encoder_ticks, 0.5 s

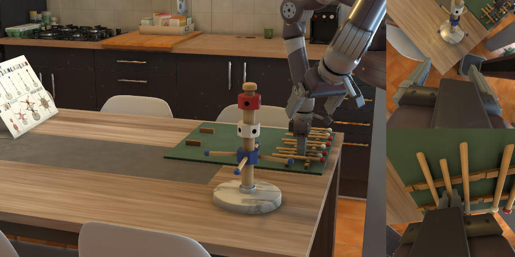R joints 59 60 47 89 0 -17 -25, 182 -391 775, 0 0 -100, -57 -82 0, 11. L joints 19 19 41 82 -135 -58 44, 453 179 1099, 5 -62 -79, -100 -8 0, 94. Torso joints 847. Base. Camera 1072 1366 1445, -26 -92 -29, -96 27 -1
2719,2734,2585,3061,2051,1860,1765,11,2260,2270,2515,2978,514,1389,2552,94,847,0,0,2048

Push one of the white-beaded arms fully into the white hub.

2593,2607,2623,3215,1902,1760,2091,0,2260,2270,2515,2977,514,1389,2553,94,847,0,0,2048
